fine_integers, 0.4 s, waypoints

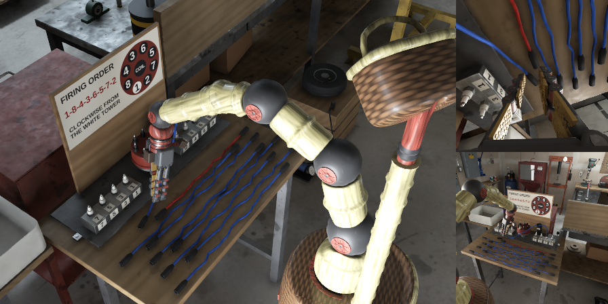R 653 -100 98, 3 30 -95, -82 55 15, 25. Base. Camera 52 937 1440, 23 -67 -70, -95 -32 0
65344,-9953,9832,-13600,26121,3828,2534,0,0,0

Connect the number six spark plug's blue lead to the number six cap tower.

68109,-5177,8741,-20430,22454,1480,2534,7,5,0
